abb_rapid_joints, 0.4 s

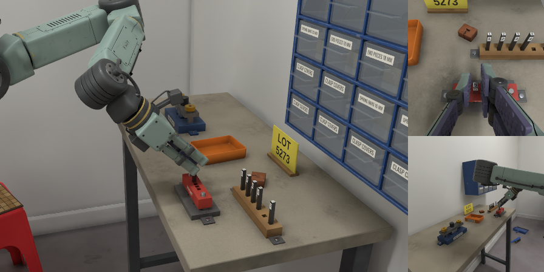R joints -7 105 90 139 122 97 -113, 533 -337 90, 67 -23 -71, -33 -94 -1, 13. Torso joints 618. Base. Camera 22 -990 508, 58 71 -40, 78 -62 3
MoveAbsJ [-7.4,104.9,90.2,139.4,121.6,96.9,-113.2], vmax, fine, tool0;
g_MoveTo 12.6;
Set_torso [618.3];
Set_base [0.0,0.0,0.0];

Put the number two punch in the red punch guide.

MoveAbsJ [-7.5,106.1,86.8,136.2,118.5,96.4,-109.7], vmax, fine, tool0;
Set_base [-0.1,0.0,0.0];
